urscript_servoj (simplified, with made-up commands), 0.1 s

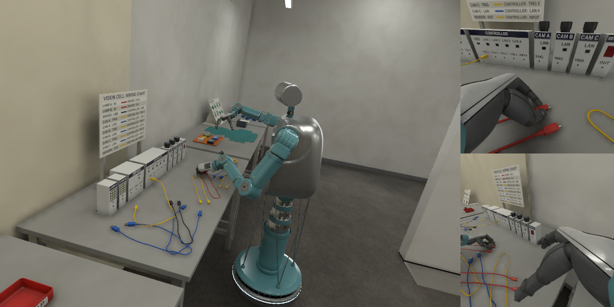R joints 72 68 -53 66 126 -78 -14, 517 -401 232, -23 63 -74, 94 35 0, 96, tips 15 -12 123, 21 106 124, 4 106 125. L joints 29 12 -48 99 -11 -63 101, 542 11 13, 35 -57 -74, -85 -52 0, 0, tips 16 -36 122, 16 -57 123, 7 -43 68. Torso joints 298. Base. Camera 100 1561 694, 16 -94 -31, -97 -22 14
right: servoj([1.2577, 1.1890, -0.9186, 1.1498, 2.1938, -1.3575, -0.2407])
right: rq_move(0)
right: set_thumb([0.015, -0.012, 0.123])
right: set_index([0.021, 0.106, 0.124])
right: set_middle([0.004, 0.106, 0.125])
left: servoj([0.5064, 0.2114, -0.8346, 1.7344, -0.1948, -1.1079, 1.7586])
left: rq_move(255)
left: set_thumb([0.016, -0.036, 0.122])
left: set_index([0.016, -0.057, 0.123])
left: set_middle([0.007, -0.043, 0.068])
set_torso([0.298])
set_base([0.000, 0.000, 0.0000])

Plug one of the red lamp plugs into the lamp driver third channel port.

left: servoj([0.5070, 0.2116, -0.8341, 1.7371, -0.1938, -1.1103, 1.7576])
left: set_thumb([0.018, -0.053, 0.117])
left: set_index([0.019, -0.040, 0.117])
left: set_middle([0.007, -0.043, 0.066])
set_base([0.000, 0.000, 0.0001])
